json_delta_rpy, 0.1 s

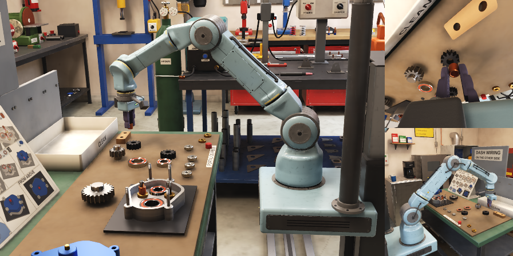R 637 -113 94, 1 0 -100, -40 -92 0, 18. Base. Camera 208 1418 563, 13 -95 -30, -99 -12 -3

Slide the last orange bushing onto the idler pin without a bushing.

{"arm": {"position": {"x": -10.7, "y": 21.6, "z": 2.5}, "rotation": {"roll": 0.0, "pitch": 0.2, "yaw": 1.1}, "grip": 0.00}}
